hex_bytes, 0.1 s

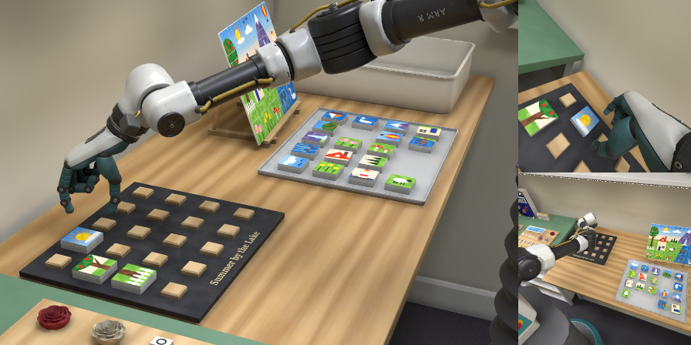R -261 618 1192, 1 100 -8, -100 1 2, 36, tips 15 12 124, 15 82 125, 6 43 74, -10 40 65, -22 40 57. Base. Camera 686, 1 42 91, 100 -3 0

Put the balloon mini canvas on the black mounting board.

7E57BF7FE81A84C71AA1F80080080080080080080080080080080080080C7FE80E800800800
